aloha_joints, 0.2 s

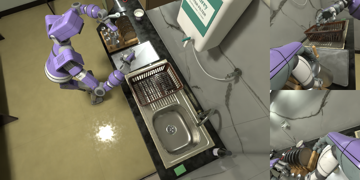R joints 49 38 5 104 90 -76 41, 511 -190 1099, -10 92 -38, 99 8 -8, 68, tips 15 5 125, 24 88 126, 6 88 125, -10 40 66. L joints 89 51 -63 111 92 -54 8, 471 50 1028, -17 -34 -93, -65 74 -15, 40, tips 15 -17 124, 24 -72 125, 6 -72 125, -10 -43 56. Torso joints 448. Base. Camera 288 -969 2293, 12 33 -94, 92 -39 -2
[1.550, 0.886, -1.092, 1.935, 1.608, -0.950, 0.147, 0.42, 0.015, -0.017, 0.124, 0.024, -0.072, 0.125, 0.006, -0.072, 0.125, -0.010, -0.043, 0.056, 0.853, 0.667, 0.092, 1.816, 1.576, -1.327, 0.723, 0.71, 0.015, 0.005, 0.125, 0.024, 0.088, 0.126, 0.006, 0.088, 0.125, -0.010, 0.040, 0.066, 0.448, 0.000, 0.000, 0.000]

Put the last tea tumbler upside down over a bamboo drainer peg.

[1.601, 0.893, -1.161, 2.026, 1.493, -1.004, 0.169, 0.26, 0.016, -0.032, 0.121, 0.023, -0.065, 0.124, 0.006, -0.065, 0.123, -0.010, -0.043, 0.056, 0.849, 0.665, 0.091, 1.814, 1.575, -1.326, 0.720, 0.71, 0.015, 0.004, 0.125, 0.024, 0.088, 0.126, 0.006, 0.088, 0.125, -0.010, 0.040, 0.065, 0.449, 0.000, 0.000, 0.000]
